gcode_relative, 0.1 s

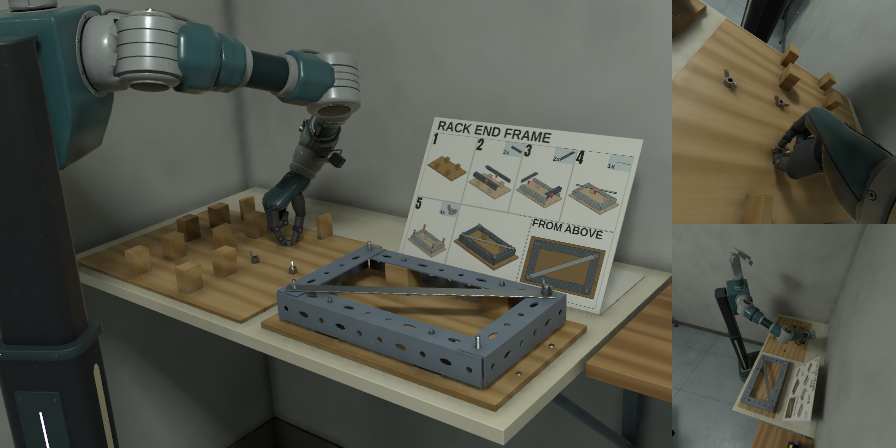R 479 -245 13, -1 -1 -100, -64 77 0, 5, tips 15 32 124, 16 59 126, 6 44 68, -9 40 60, -21 40 54. Base. Camera -1122 -646 633, 92 17 -34, 15 -99 -7

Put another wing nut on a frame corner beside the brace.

G91 G1 X0.0 Y-0.1 Z0.6 A0.0 B0.0 C0.0 S0.0
M100 (middle) 0.0 0.1 -1.7
M100 (ring) -0.9 0.9 -0.5
